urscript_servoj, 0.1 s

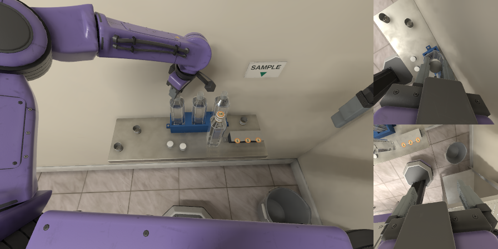R joints 146 89 70 125 7 -164 115, 333 -364 401, 0 0 -100, 0 -100 0, 94. L joints 124 6 51 87 -44 -87 146, 541 63 240, 20 29 -94, 82 -58 0, 28. Torso joints 784. Base. Head 3 59. Camera 118 3 705, 52 3 -85, 5 -100 0
servoj([2.5445, 1.5495, 1.2205, 2.1749, 0.1224, -2.8553, 2.0136]) # right
rq_move(0) # right
servoj([2.1705, 0.1085, 0.8862, 1.5249, -0.7612, -1.5136, 2.5528]) # left
rq_move(179) # left
set_torso([0.784])
set_base([0.000, 0.000, 0.0000])
set_head([0.0507, 1.0211])

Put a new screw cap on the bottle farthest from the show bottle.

servoj([2.1719, 0.1109, 0.8849, 1.5290, -0.7651, -1.5095, 2.5531]) # left
rq_move(255) # left
set_base([0.000, 0.000, 0.0002])
set_head([0.0492, 1.0209])
